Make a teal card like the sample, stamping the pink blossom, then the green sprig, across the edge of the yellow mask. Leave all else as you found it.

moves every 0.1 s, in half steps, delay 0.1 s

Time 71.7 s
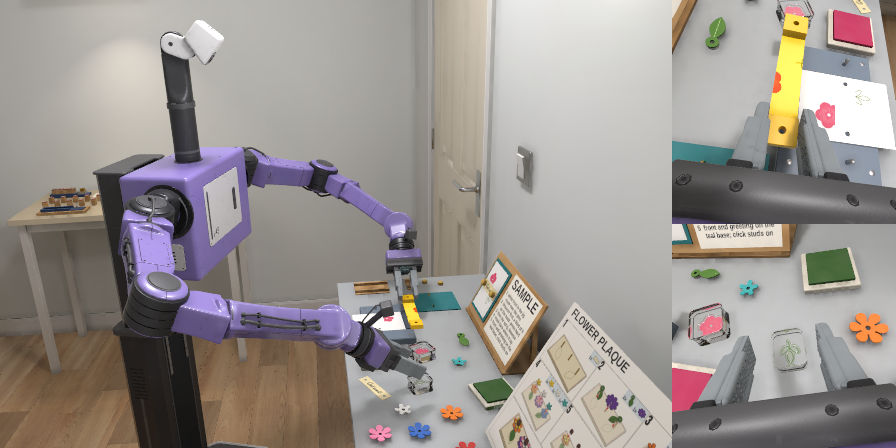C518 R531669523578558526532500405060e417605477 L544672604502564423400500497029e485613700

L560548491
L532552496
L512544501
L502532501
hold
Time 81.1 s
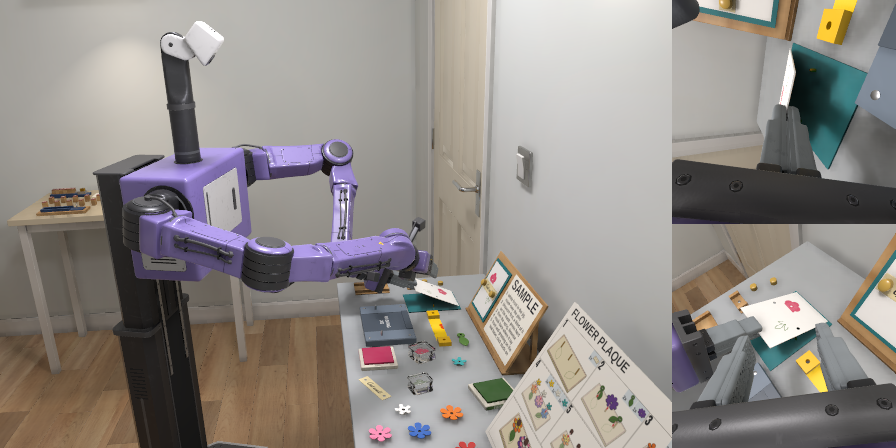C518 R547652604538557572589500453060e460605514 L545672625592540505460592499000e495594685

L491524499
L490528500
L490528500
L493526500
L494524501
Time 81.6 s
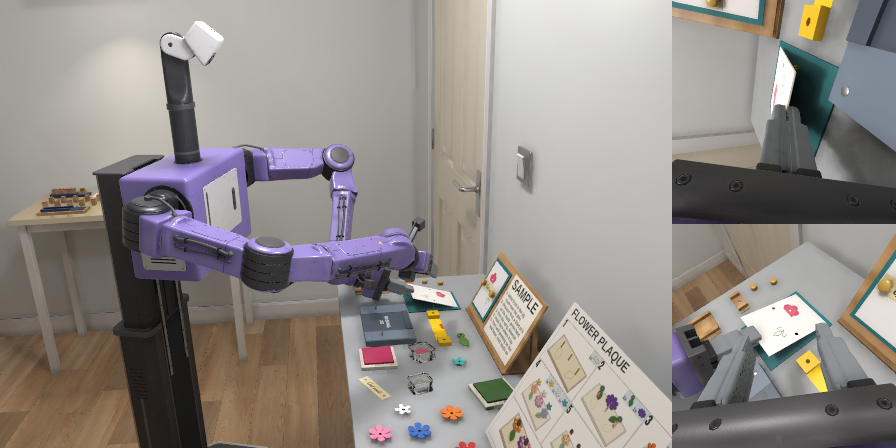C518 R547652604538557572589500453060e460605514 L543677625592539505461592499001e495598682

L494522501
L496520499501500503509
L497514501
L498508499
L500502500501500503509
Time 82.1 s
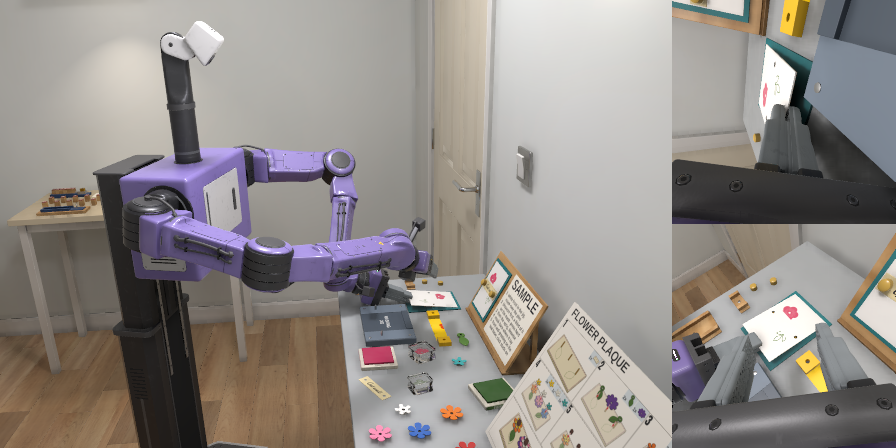C518 R547652604538557572589500453060e460605514 L542681625592539505461592499002e496600681

hold
L500500500
L500500500500500500500
hold
hold
L500498500500500500513
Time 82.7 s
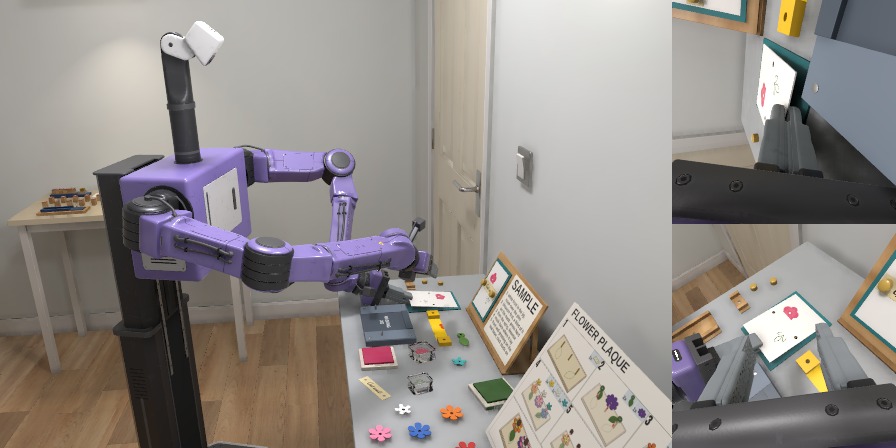C518 R547652604538557572589500453060e460605514 L542682625592540505460592499003e496600681

L502496501
L500498500
L502496501
L499498502
L493498500
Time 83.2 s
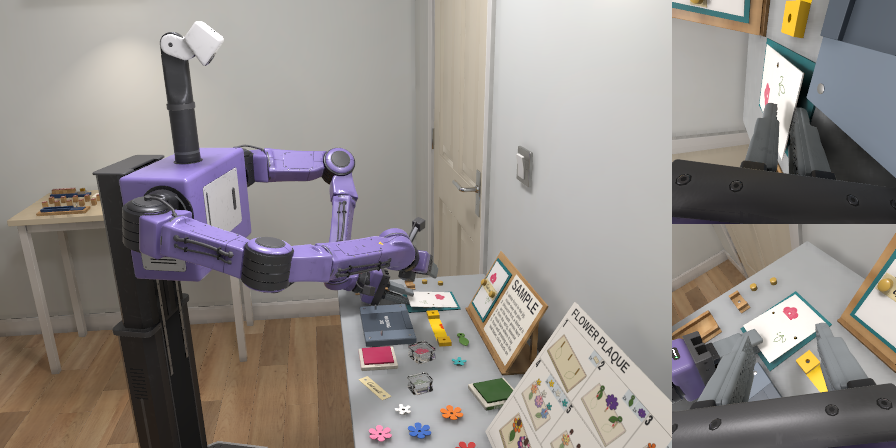C518 R547652604538557572589500453060e460605514 L542680625591540505460592499016e496599681

L486496500
L481492499
L481484499
L481476499
L483470500
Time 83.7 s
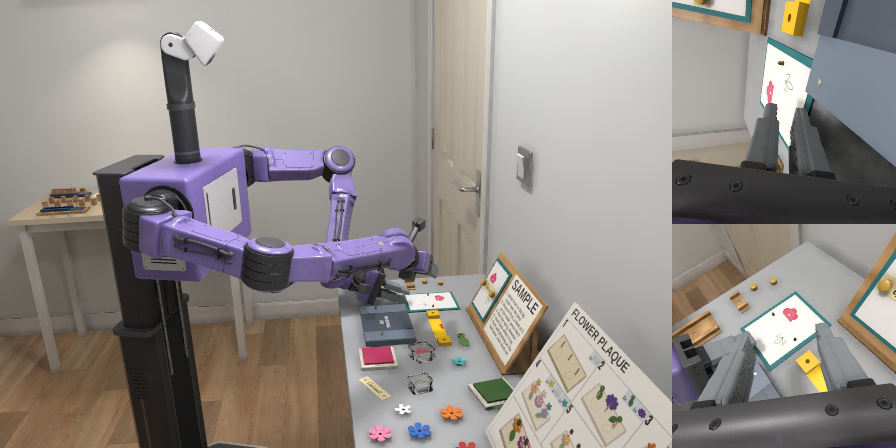C518 R547652604538557572589500453060e460605514 L538678625591540505460592499016e496597681

L484470499
L490478500
L496490499
hold
hold
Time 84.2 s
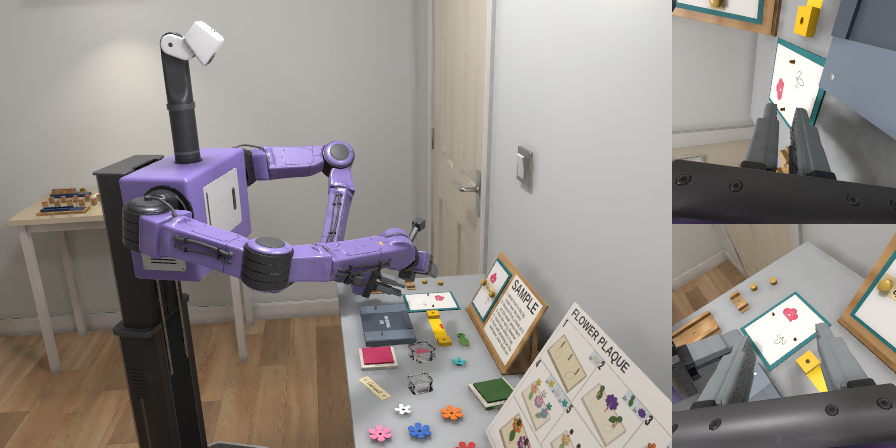C518 R547652604538557572589500453060e460605514 L536674625591540505460592499016e496594682

R486500471500508500500 L500500500500500500524
R470502438500516500500 L499496497
R453504399500526500500 L498480489497500501500
R443506378500530500500 L495464472492500504500e499488509
R437504366500534500500 L494462442485500511500e501492503
R434506364500534500500 L491472411476502520500e502506490
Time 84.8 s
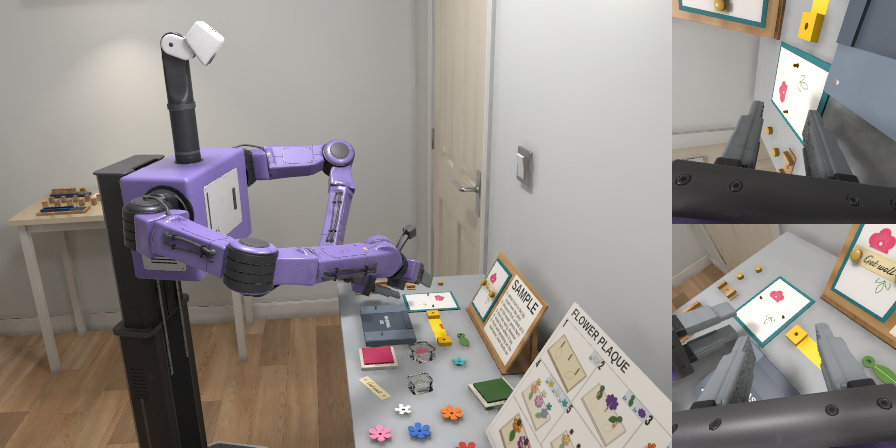C518 R539653586549557565580499440060e448597495 L536670622591542504459591496040e495593683

R434506364502534501500 L489488383468504524500e506522467
R432508363502534501500 L484500365463504528500e507532459
R433506361501536503500 L484506355462504530500e506542453
R433508361499536502500 L483508352461504531500
R434506360499536502500 L480508353458504532500
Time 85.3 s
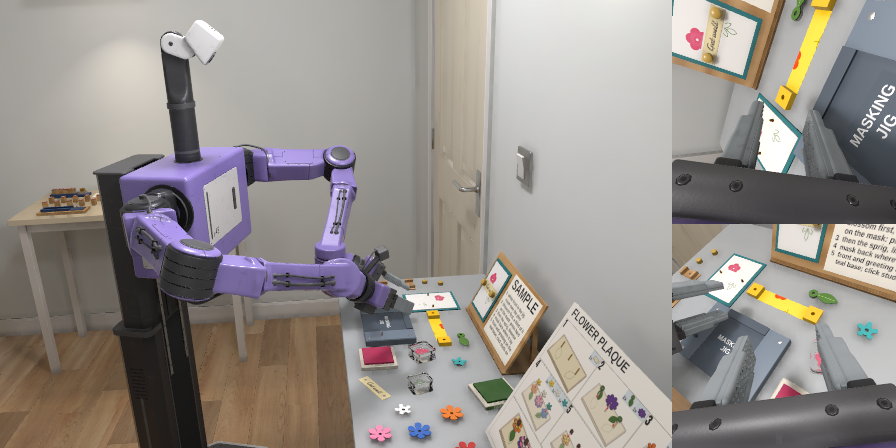C518 R524654556565557550561500421060e424594478 L534669595581558490442578476040e497600673

R434508360500536500500 L477508355458504532500
R434508360500536500500 L465506357456506532500
R433508358499536502500 L453506360453506536500
R433506358497536501500 L440506366449506538500e481568460
R431506357497536501500 L429506371448506540500
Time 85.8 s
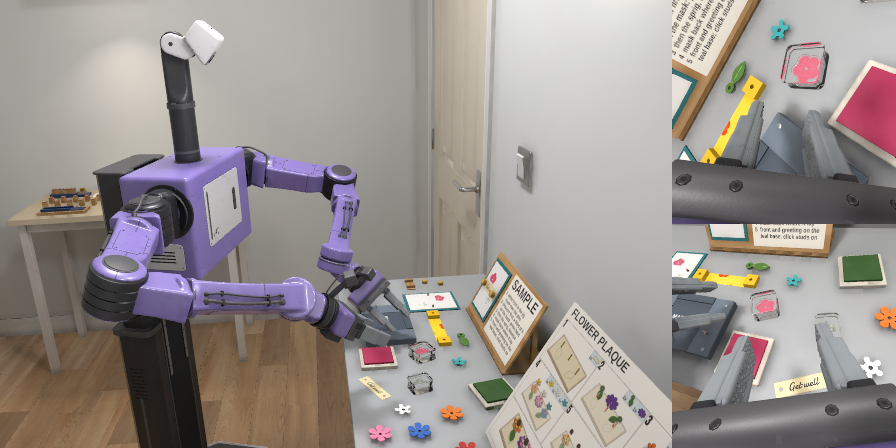C518 R510655525576557531538501407060e394595473 L527670563564569467424549457040e495611661

R430508359500536500500 L424504374448506540500
R433508361500536500500 L423502379449504538500
R440506376500532500500 L433502393454504534500
R451506398499526502500 L444502412463504528500
R468504437499516502500 L467500446476504517500
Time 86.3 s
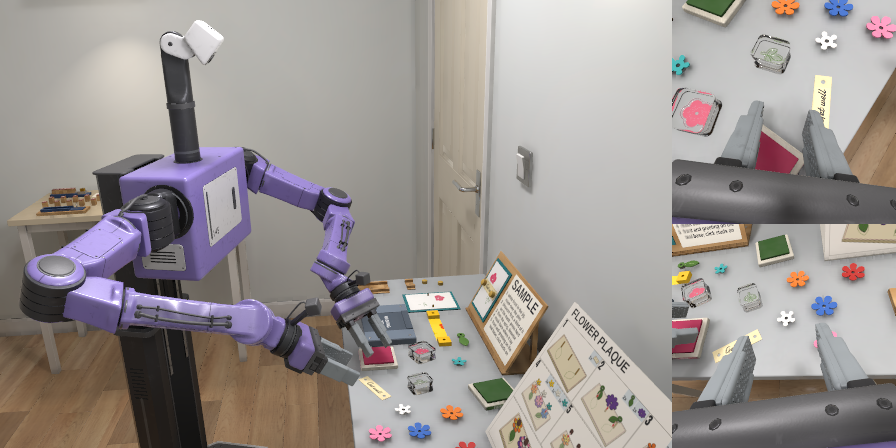C518 R496656495582557510512500401060e372595477 L512671537543567440415508449040e489625653

L484500474
hold
hold
R500500500
L500502500
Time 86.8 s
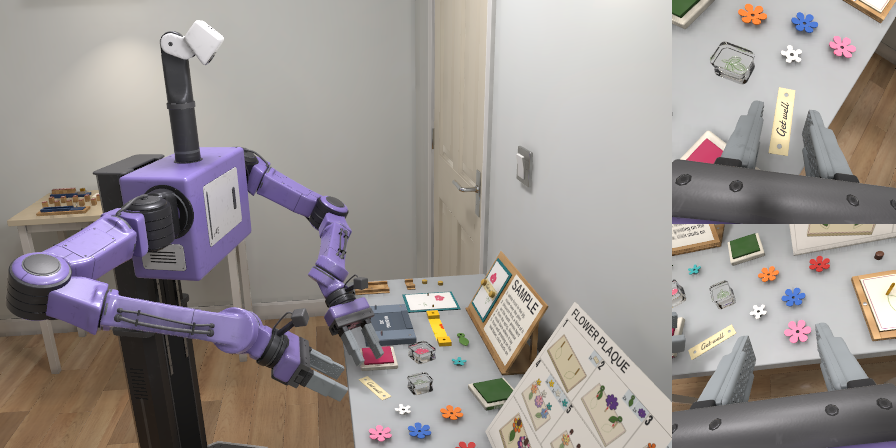C518 R493657490582558506507500400060e370595477 L508671532538565434414500450040e488626651

L502516490
L508534479
L511550471
L513554467
L511546474
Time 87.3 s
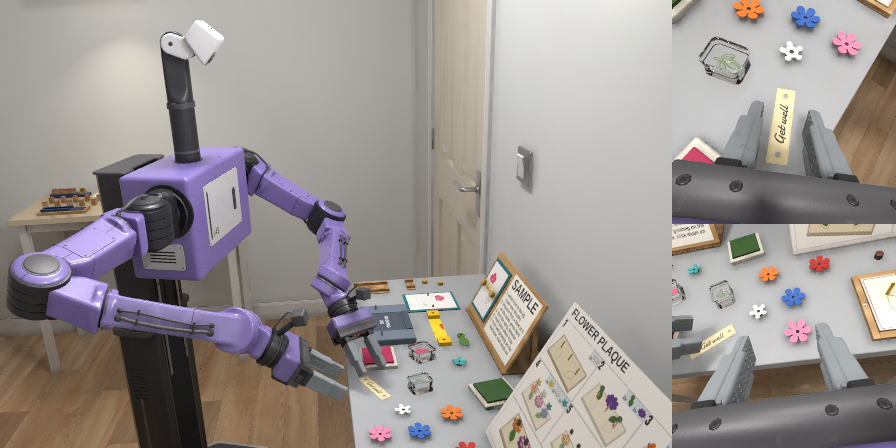C518 R493657490582558506507500400060e370595478 L510678527538565434414500450040e485629646

L507536483
hold
L501508498
hold
hold
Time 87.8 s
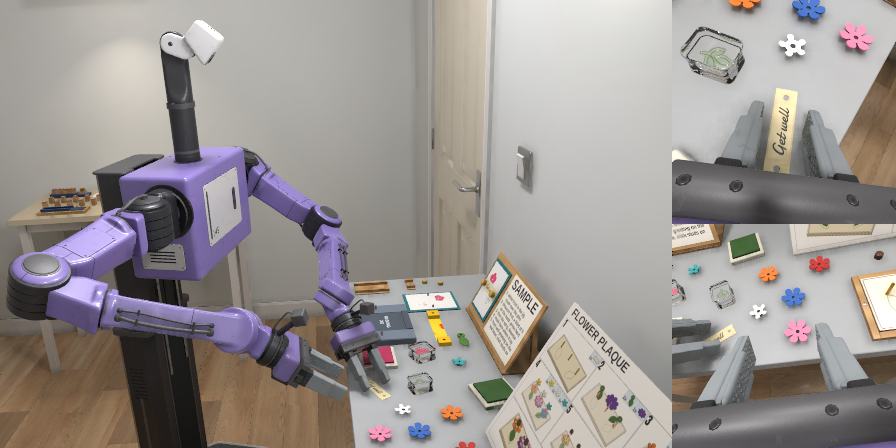C518 R493657490582557506507500400060e370595477 L511683525538565434414500450040e483631643

hold
L501502498500500500483
hold
hold
L500502500
hold
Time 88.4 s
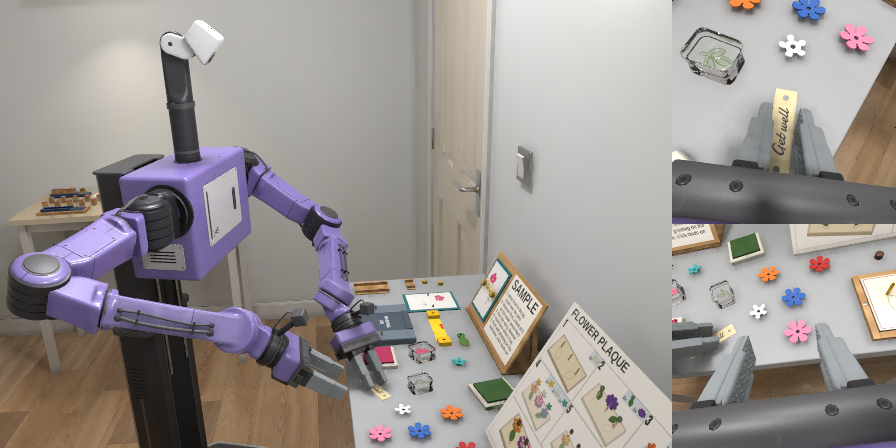C518 R493657490582558506507500400060e370595477 L511683525539564434414500450024e483631643

hold
L501490503
L503476509500502500500e508496513
L512460528500504500500
L524450553500508500500
L540448583500512500500
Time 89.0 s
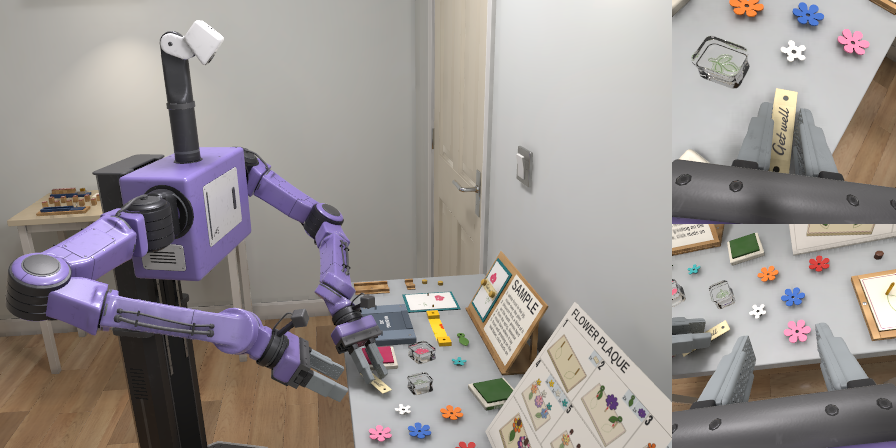C518 R493657489582557506507500400060e370595477 L513677529537564433413500451024e486629648

L550448607500516500500
R500498500500502500500 L557452622500518500500
L559452626500518500500
L558452628500518500500e512446623
R500500500e504494498 L556452626500518500500e501446618
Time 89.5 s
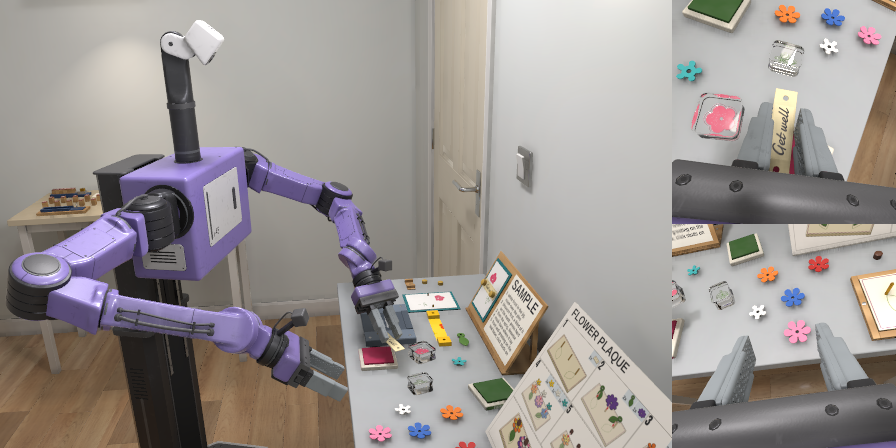C518 R493657490582557505507500400060e370595478 L524666555529564429407501463024e492618675

L558460628499520502500e490452610
L558472628499520502500e482458600
L559494629499520502500e474476587
L559516629500518500500e468498575
L559530629500518500500
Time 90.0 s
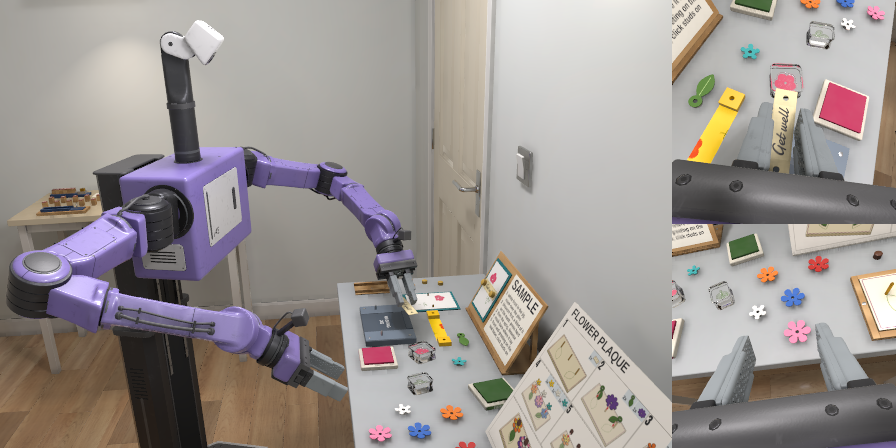C518 R493657490582557505507500400060e370594477 L537662583518564426403500476024e488611696

L559540629500518500500
L559542629500520500500
L558542628498520499500
L555542621498518499500
L550544610498516499500
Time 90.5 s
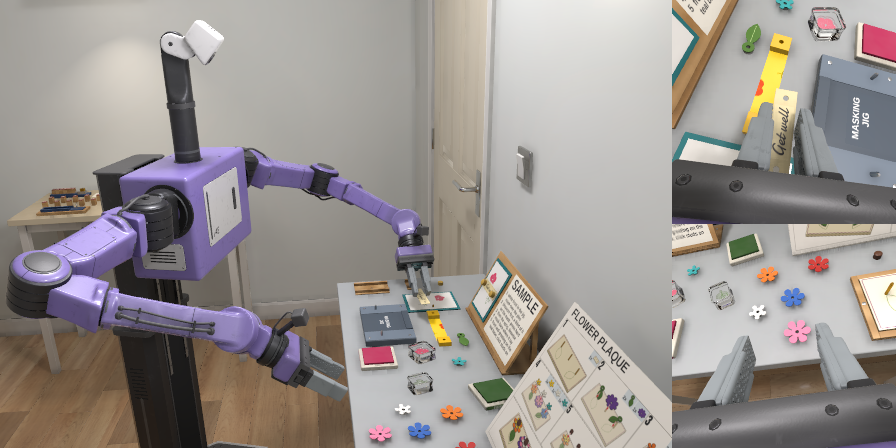C518 R493657490582557505507500400060e370594477 L549671611508564424401500490024e482615704

L538544585500514500500
L526538557501510498500
L512526528
hold
L501502503
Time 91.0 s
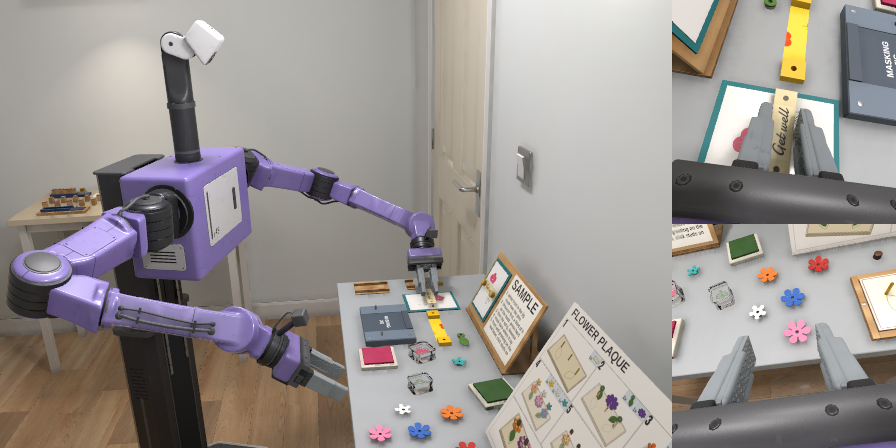C518 R493657490582557505507500400060e370594477 L555678624503564423400500497024e482617702

hold
hold
L503502499499500502500
L504504498497500501500
L504506498
L504508498497498501500
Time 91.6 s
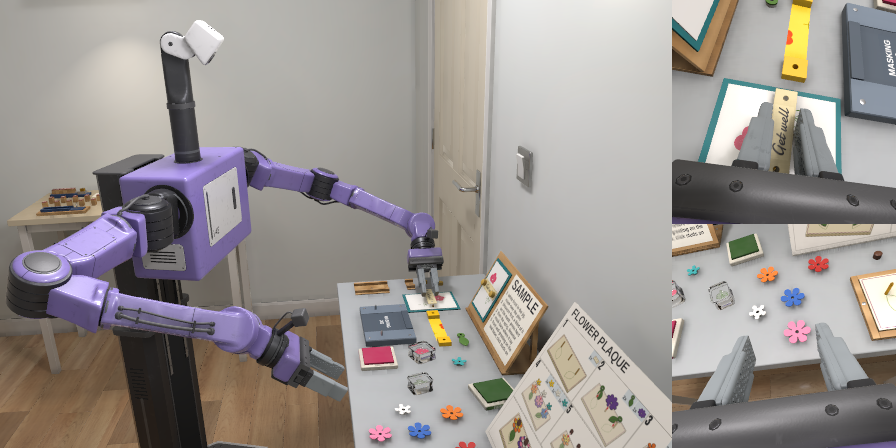C518 R493657490582557505507500400060e370594477 L555679624503564423400500497024e483618701

L503510499
L500510500
L500510500
L500508500
hold
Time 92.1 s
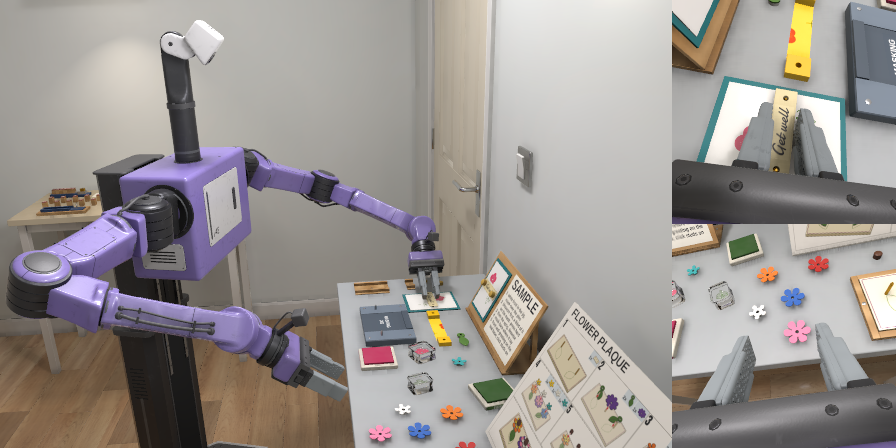C518 R493657490582557505507500400060e370594477 L556681624503563422400500496024e483619701

L500502500
hold
hold
L500500500500500500510
hold
hold
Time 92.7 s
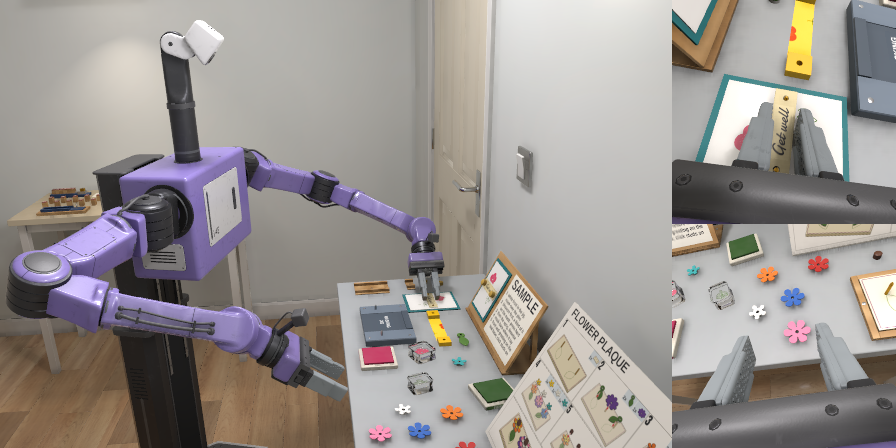C518 R493657490582557505507500400060e370594477 L556681624503563422400500496034e483619700

hold
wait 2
L500486507
L500470517500498500500
L499458529500490500500
L497456537500480500500
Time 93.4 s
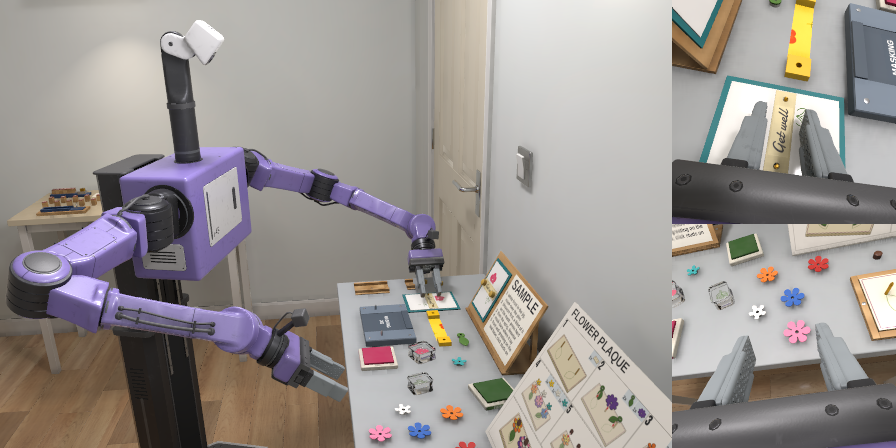C518 R493657489582557505507500400060e370594477 L556677626505563422400500494034e482617704

L497464539500464500500
L497476539500452500500
L497486539500442500500
L497492539500438500500
L495494538500440500500
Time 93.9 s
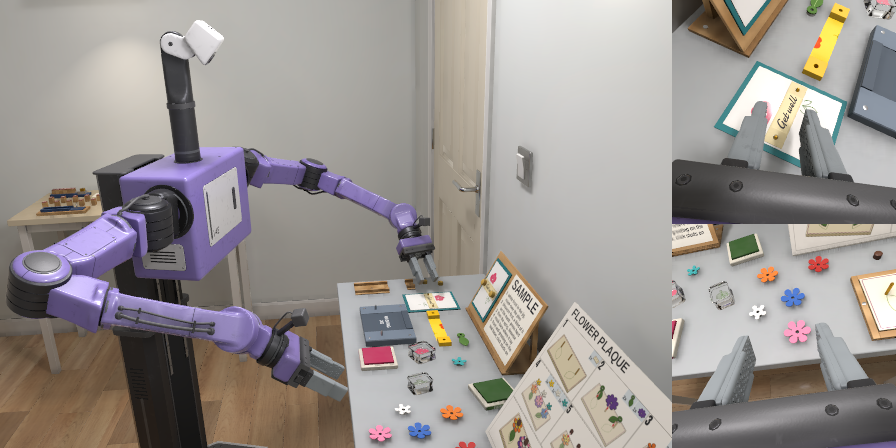C518 R493657490582557505507500400060e370594477 L555672635532564430409500459034e472611718

L495494535500442500500
L496494534499446502500e473476528
L494494533499448502500e471490524
L493494534499448502500
L495494538500442500500
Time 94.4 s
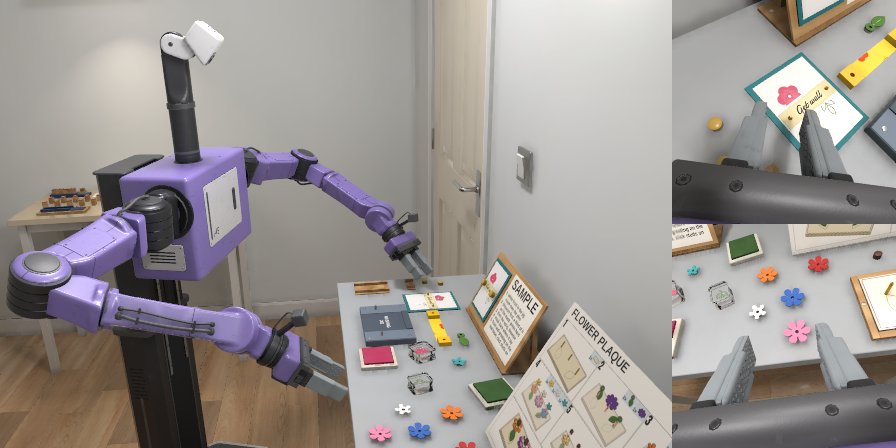C518 R493657490582557505507500400060e370594477 L554671642557564448433500426034e465606724

L495494543500438500500
L495492545500434500500
L494490547500434500500
L493490546501434498500
L491492545501438498500
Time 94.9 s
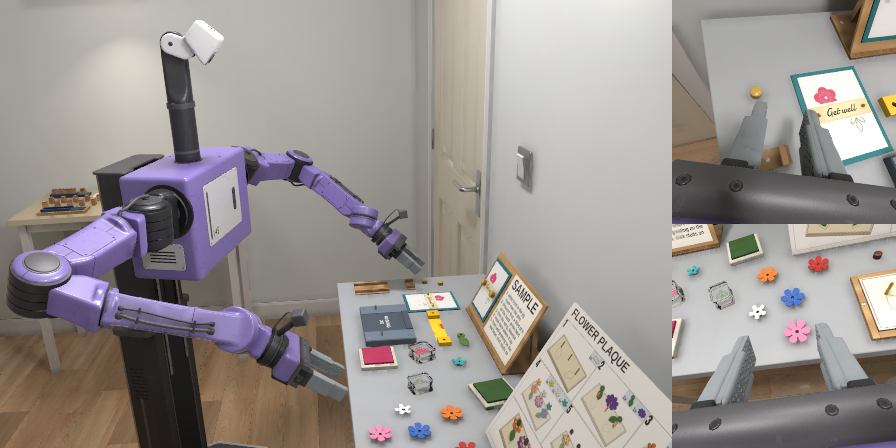C518 R493657490582557505507500400060e370594477 L552669652574564480475499403034e462608726

L490494539501444498500
L492498533502456501500
L494498520502472501500
hold
hold
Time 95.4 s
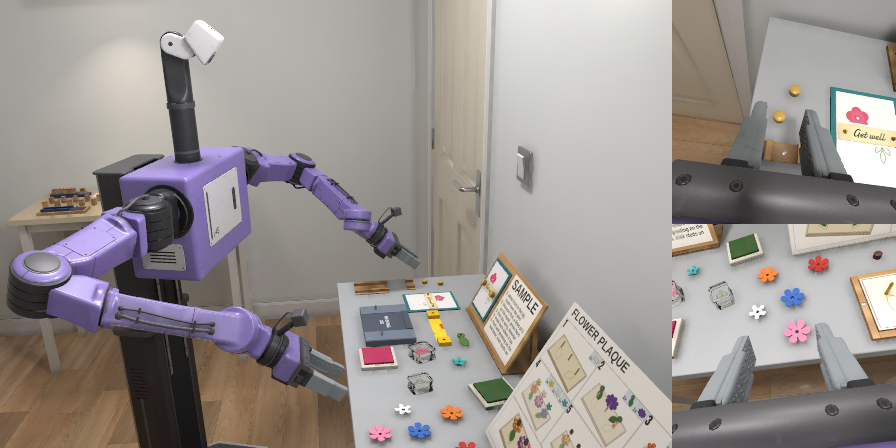C518 R493657490582557505507500400060e370594477 L550668658577564503504500400034e464609724

hold
L512514501
L520530502
L530546502
L532550500
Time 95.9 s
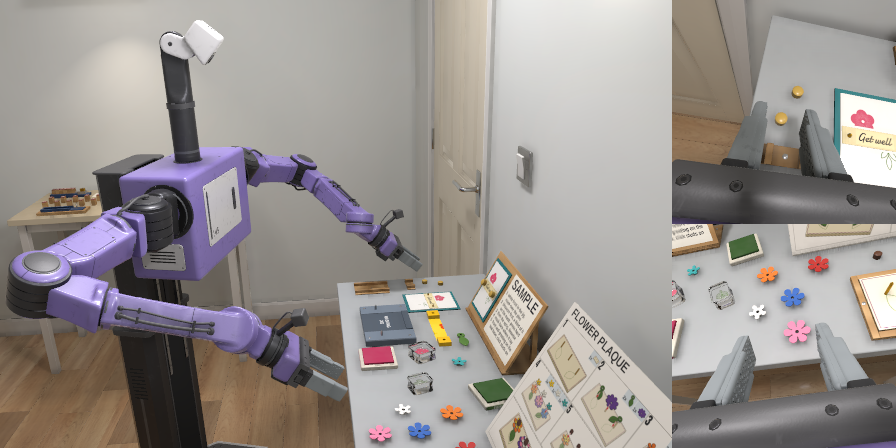C518 R493657490582557505507500400060e370594477 L553673658577564503504500400034e466611722

L530548502e511530481
L524540500
L519530501
L513522499
L507512500
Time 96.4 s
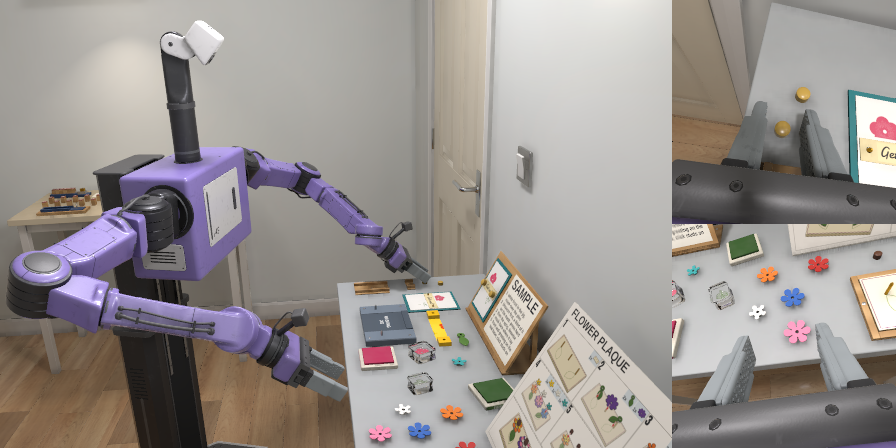C518 R493657490582557505507500400060e370594477 L559681658577564503504500400034e468616719

hold
hold
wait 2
L500500500500500500466
hold
hold
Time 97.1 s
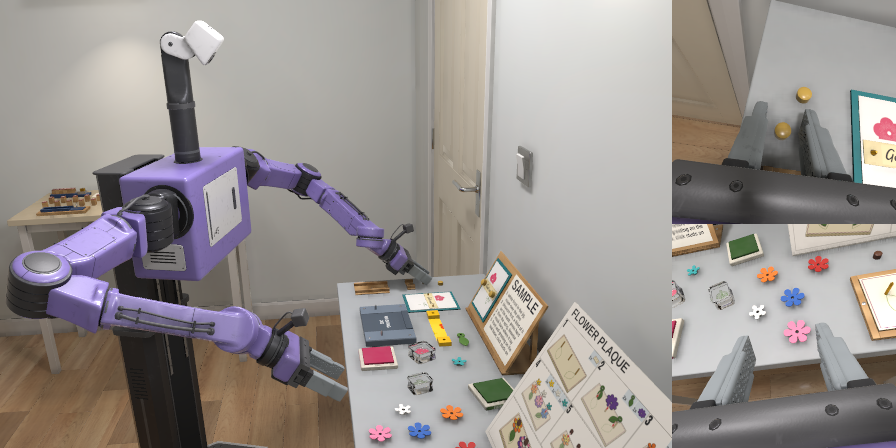C518 R493657490582557505507500400060e370594477 L559682659577564503504500400015e468617718

hold
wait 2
L499488497
L500476490
L499466463
L497466434
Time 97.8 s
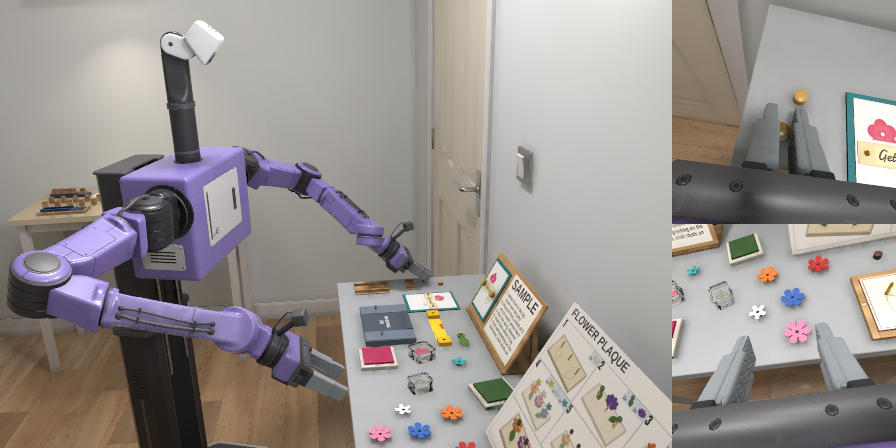C518 R493657490582557505507500400060e370594477 L559679657577564503504500400015e469616718

L495476402
L494488389
L496504404
L495514433e522528454
L497514469
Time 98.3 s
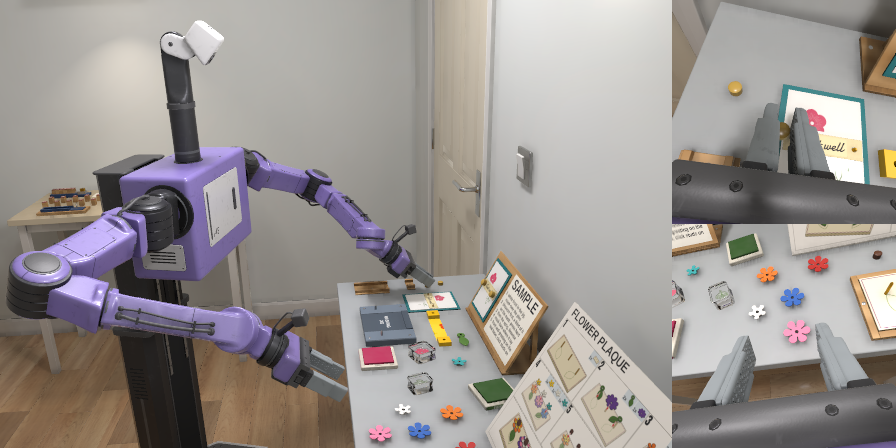C518 R493657489582558505506500400060e370594477 L558676636577564504504501400015e478621706

hold
hold
L500500500
hold
hold
L500502500
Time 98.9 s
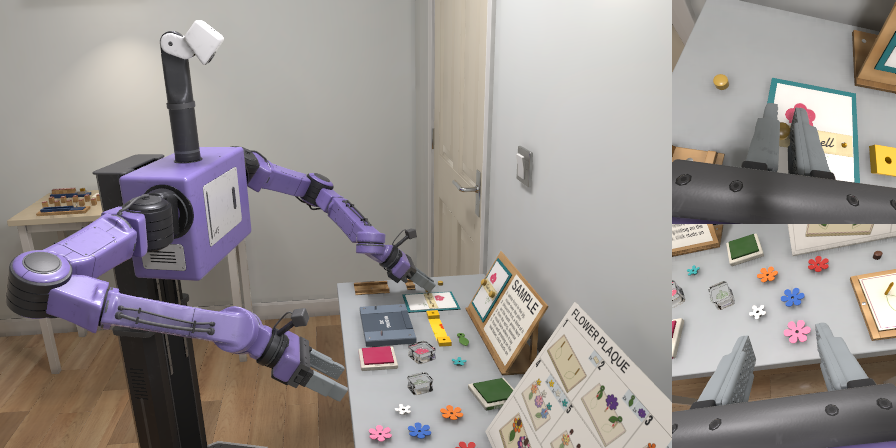C518 R493657489582557505507500400060e370594477 L558678635577564503504500400015e478622705

L502506501
L502510501
L500510500
L500510500
L500508500
